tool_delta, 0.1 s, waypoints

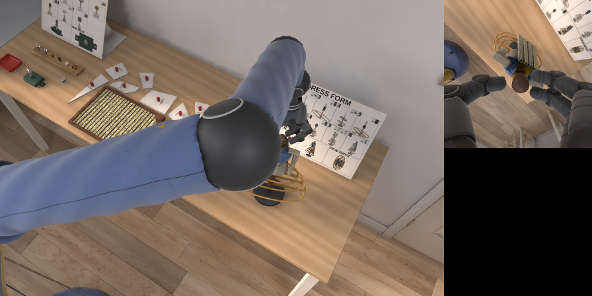R 180 952 617, 0 100 0, 97 0 24, 37, tips 0 -30 158, 15 29 160, -15 31 160. Base. Camera 2087, 0 85 53, 100 0 0

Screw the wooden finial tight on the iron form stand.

R499501500500500470499t500500500i500499500m500499500 B500500500
